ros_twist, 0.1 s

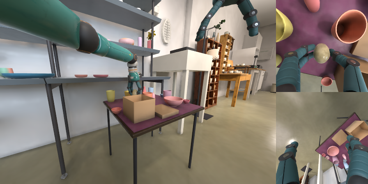R 563 -181 342, 0 0 -100, 0 100 0, 126, tips 0 -75 146, 12 74 147, -12 74 147. L 781 180 80, 11 -7 -99, -53 -85 0, 33, tips 0 25 145, 12 -25 146, -12 -25 146. Camera 178 21 208, 96 22 -18, 23 -97 0

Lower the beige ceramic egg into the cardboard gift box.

right_twist: {linear: {x: 0.000, y: -0.001, z: 0.000}, angular: {x: 0.00, y: 0.00, z: 0.00}}
right_gripper: {position: 0.126}
right_thumb: {thumb_x: 0.000, thumb_y: 0.000, thumb_z: 0.000}
right_index: {index_x: 0.000, index_y: 0.000, index_z: 0.000}
right_middle: {middle_x: 0.000, middle_y: 0.000, middle_z: 0.000}
left_twist: {linear: {x: -0.047, y: -0.018, z: 0.178}, angular: {x: 0.01, y: 0.00, z: 0.32}}
left_gripper: {position: 0.019}
left_thumb: {thumb_x: 0.000, thumb_y: 0.000, thumb_z: 0.000}
left_index: {index_x: 0.000, index_y: 0.000, index_z: 0.000}
left_middle: {middle_x: 0.000, middle_y: 0.000, middle_z: 0.000}
